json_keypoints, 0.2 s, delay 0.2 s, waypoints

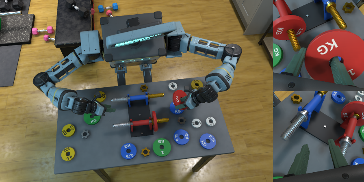R 411 -172 960, -17 72 -68, 72 56 41, 40. L 439 221 976, -19 -57 -80, -79 57 -22, 51. Base. Camera 983 -60 2151, -49 3 -87, 12 99 -2
{"right": {"points": [431.3, -257.5, 1041.8, 389.6, -188.4, 948.1, 432.9, -155.0, 972.6]}, "left": {"points": [462.0, 288.8, 1071.9, 410.8, 240.8, 968.4, 466.9, 200.3, 983.7]}, "base": [0.0, 0.0, 0.000]}

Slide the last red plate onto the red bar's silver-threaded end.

{"right": {"points": [429.7, -240.1, 1064.3, 393.9, -184.0, 960.1, 431.7, -145.0, 985.2]}, "left": {"points": [473.3, 273.2, 1083.0, 422.5, 210.1, 989.4, 473.5, 179.3, 1002.4]}, "base": [-0.3, 0.1, 0.000]}
